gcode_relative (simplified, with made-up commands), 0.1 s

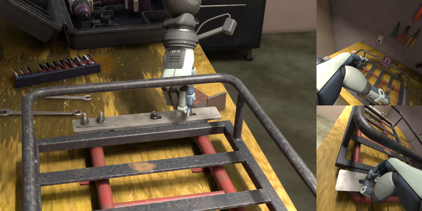R 525 -138 978, -18 11 -98, 80 60 -8, 0, tips 14 30 91, 16 46 93, 5 38 53, -9 36 47. L 517 160 1351, 33 -78 -53, -86 -48 17, 81, tips 13 10 103, 18 -89 104, 3 -89 105, -11 -90 102. Camera 1046 505 1470, -50 -71 -50, -83 56 2

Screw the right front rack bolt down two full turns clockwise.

T1 G91 G1 X0.0 Y0.0 Z0.0 A0.0 B0.0 C-0.3 S0.5
T1 M100 (thumb) -0.2 1.2 0.1
T1 M100 (middle) 0.0 0.0 -0.9
T2 G91 G1 X-0.2 Y0.3 Z0.0
